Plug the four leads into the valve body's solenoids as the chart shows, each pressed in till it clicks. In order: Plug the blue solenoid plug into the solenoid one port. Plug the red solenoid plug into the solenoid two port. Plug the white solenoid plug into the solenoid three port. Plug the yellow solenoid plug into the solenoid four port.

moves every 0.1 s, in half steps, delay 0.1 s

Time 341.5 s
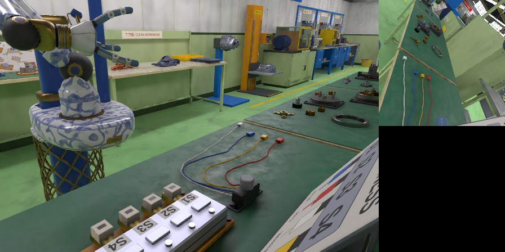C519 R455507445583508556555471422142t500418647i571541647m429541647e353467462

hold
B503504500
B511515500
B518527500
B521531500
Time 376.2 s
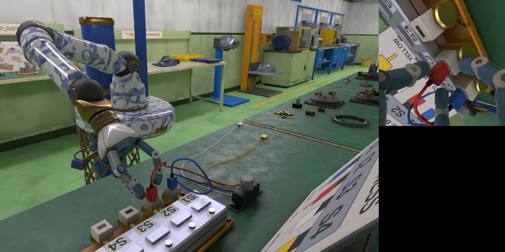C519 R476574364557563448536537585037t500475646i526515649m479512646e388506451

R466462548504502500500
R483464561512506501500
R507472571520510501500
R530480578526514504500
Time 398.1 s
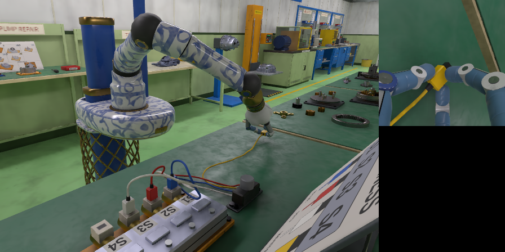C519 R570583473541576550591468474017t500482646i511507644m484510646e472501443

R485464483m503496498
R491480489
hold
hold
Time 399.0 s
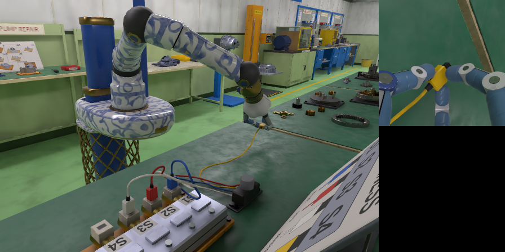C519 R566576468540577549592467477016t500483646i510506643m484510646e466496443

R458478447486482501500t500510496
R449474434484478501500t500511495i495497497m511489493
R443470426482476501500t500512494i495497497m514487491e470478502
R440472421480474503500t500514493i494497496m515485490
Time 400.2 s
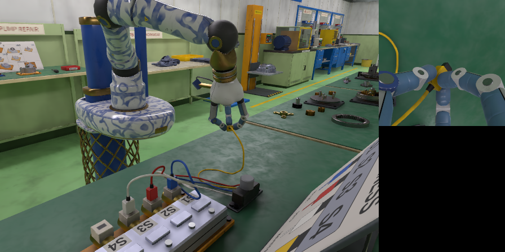C519 R525560420515595526587474543008t500484645i503502639m485510646e446487444

R429484427478472502500i496498498m518481486
R427486426478472502500
R427488426478474502500t500516491i497498498m517480486
R425490428478474502500
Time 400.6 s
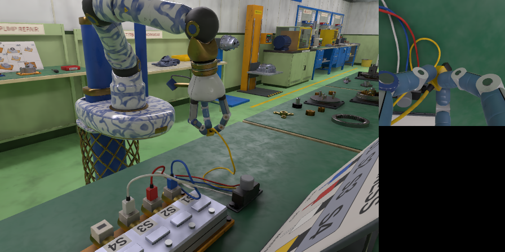C519 R511557406511598515577482561008t500484645i503502639m485510646e440486444

R425490428478472502500i497499499e463490507
R425492428478472500500t500517491m517480486e463492507
R427494428478474500500
R429496427478474502500i498499499
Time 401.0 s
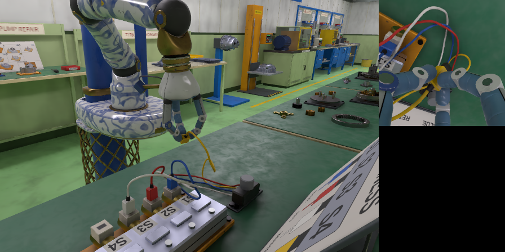C519 R494556390508600501563494577008t500484645i503502639m485510646e432485445

R431498425478474502500
R436500421478474500500
R438500419476474500500t500516491i499500500m516479486
R442502413476474502500
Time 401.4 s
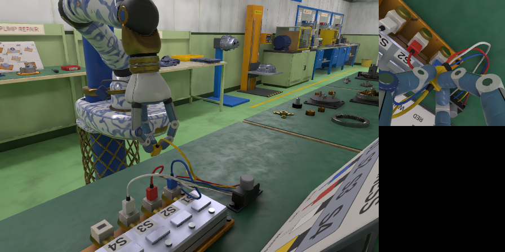C519 R479555373508599487547508588008t500484645i503502639m485510646e424487444

R450504412478474502500e489526487
R460506411478476500500e497532482
R466508411478478498500e499540480
R473512426480482493500t499517491i500501501
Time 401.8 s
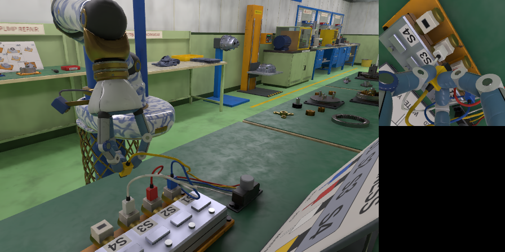C519 R468556351512595472527524593008t500484645i503501639m485510646e421496440

R478518442481488487500
R481524464482494479500
R483528483482498471500
R484530495485500465500
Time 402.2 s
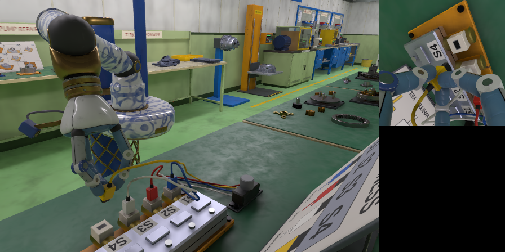C519 R464560343524590463524531592009t500484645i503502640m485510646e416502438

R486532499485502463500
R490528501486502467500t499517491i501500501m516478486
R490524501488500471500
R494516502492500477500
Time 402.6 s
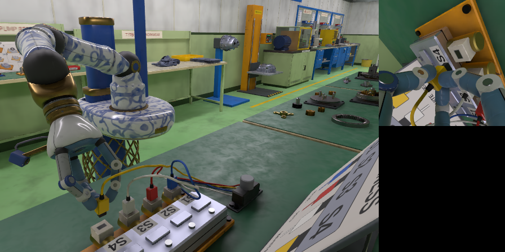C519 R461567342544577454532534588009t500484645i503502640m485509646e400509442

R496510500495502486500
R500506502499500492500t499512494i506503503m511485491
Rt499511494
Rt499512494m512485491
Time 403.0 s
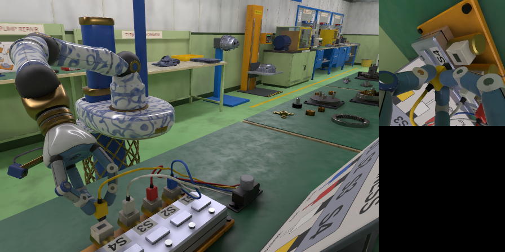C519 R460569342551571452535534587013t500484645i508504643m485510646e393515444

Rt500509496i499499499m509490495
Ri497498498m510490494
Rm510489494
hold
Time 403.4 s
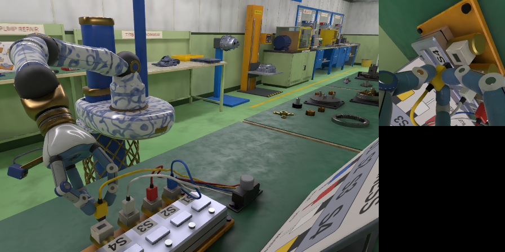C519 R460569342551571452535534587012t500484646i507504642m485511646e393515444

R498502500498500498500m509488494
R496506502494498494500
R496508504495498492500
R496510504497498492500
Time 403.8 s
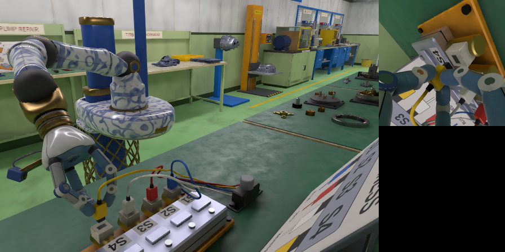C519 R460570342554568450536535587011t500484646i506503641m485510646e391517445

R498512502
R498510500498500498500
R500512500
R500514500e504496496
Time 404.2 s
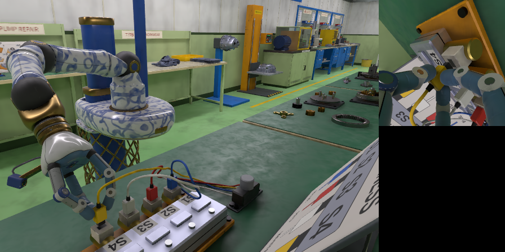C519 R459572342556566450536535586011t500484646i506503641m485510646e389520446

R502514498e506494496
R502512498e506494496
Rt500510496
Rt499511494m511487492
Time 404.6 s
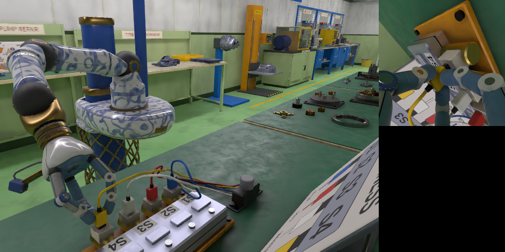C519 R460574342556566450536535586012t500483646i506503641m484510646e390519445

Rt500514493i495497497m514486491
Rt499515492i493496495m516485489
Rt499518490i491495493m519482486
R502508498t499521488i488493492m524480482
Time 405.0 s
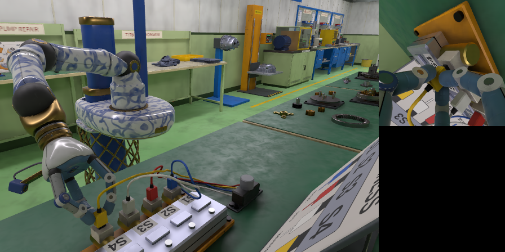C519 R460574342556566450536535586010t500484645i504502640m484510646e390519445

R502512498t499522487m524479481
R504516498t499522487i491495495
R506520496t499522487i493496496
R506522496
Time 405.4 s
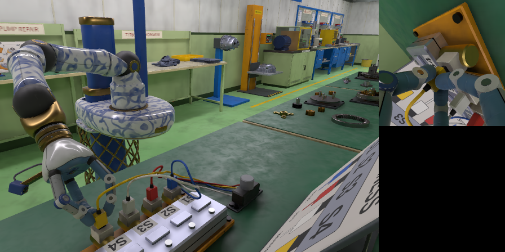C519 R460575342556565449536536586008t500484645i501500637m483508646e390520445

Rt499523486i495497497
R504514498t500521488i491495494m528486482
R502504500
R502504500
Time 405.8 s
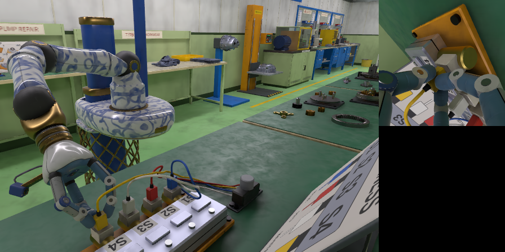C519 R459576342556566449536535586007t500484645i500500637m484509646e390520445

R502504500
hold
Rm526483481
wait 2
Rt500520489i491495494m524483483
Rt500510495i496498497m512491493
R502502498t500499500i500500501m501500500
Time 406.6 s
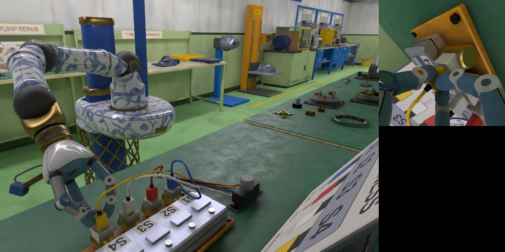C519 R459576342556566450536535586007t500483645i500500637m484509646e390520445

Ri501501500m500501500
Rt500499500i502501501m499501500
Rt500498500i503501501m499500500
Rt500497500i504502501m498501500
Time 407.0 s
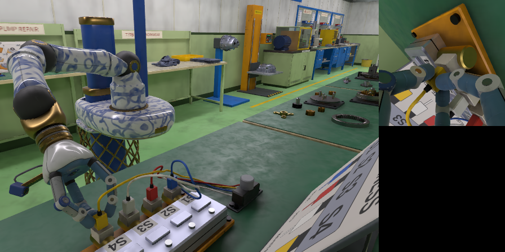C519 R460576342556566450536535586012t500481646i502501637m483511646e390520445

Rt500496500i504502501m497501500
Rt500498499
Rt500498500i509506505
Ri512507506
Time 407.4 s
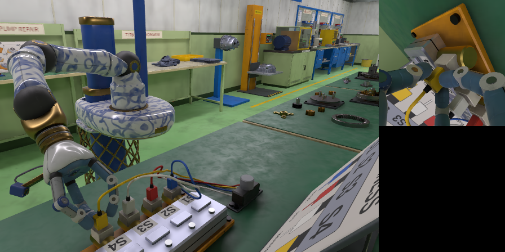C519 R460576342556566450536535586018t500478645i506503638m480512646e390520445

R498498502t500498501i512507506m499500500
R498496504i510506505
R491492507i510506505
R483484515
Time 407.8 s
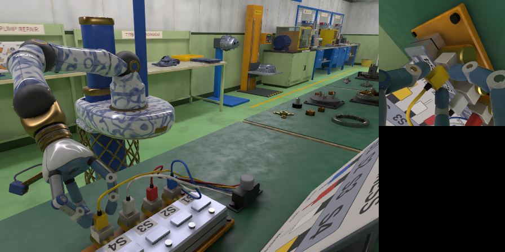C519 R459575343556566450536535586029t500476646i517510645m479512646e390519446

R470470526i502501501
R461462535502500502500t500499501i501501500m499501501
R457460539506500504500t500493500i505503499m494503500
R459458537509498509500t500489500i509505500m490506500
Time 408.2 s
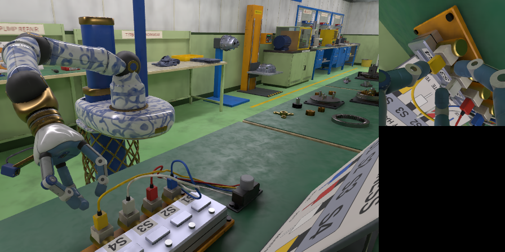C519 R452569349555567450536535586034t500475647i522513647m478513647e384514451

R464460531515498515500m492505500
R468462528520498522500i505503500m495503500
R472462526522498524500
R474462524524500526500
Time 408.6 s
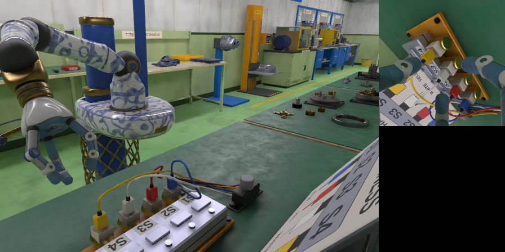C519 R444560356546578459532529590054t500465646i530517647m470518647e383504456

R474464522524500526500
R479470518520500522500
R483476515517500517500
R491482509511498513500
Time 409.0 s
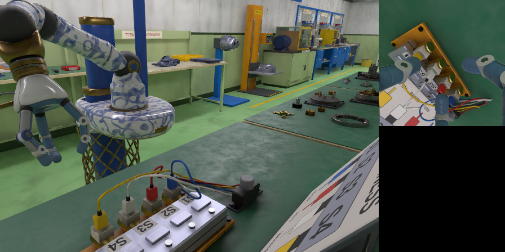C519 R439554361532590472528519594055t500465646i531518646m469518647e390495455

R496492506506498506500
R498496502504500502500
hold
hold
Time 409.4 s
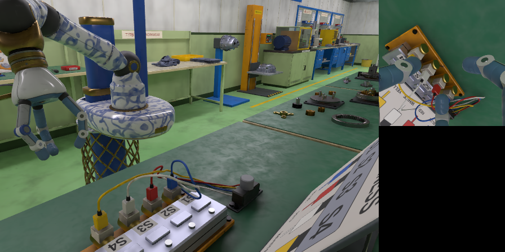C519 R438552362529593476527516595055t500465646i531518646m469518647e393493454

hold
hold
hold
hold
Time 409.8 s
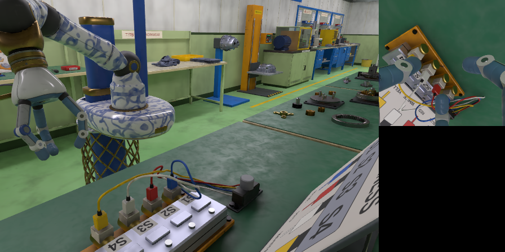C519 R438552362529593476527516595055t500465646i531518646m469518647e393493454

hold
hold
hold
hold
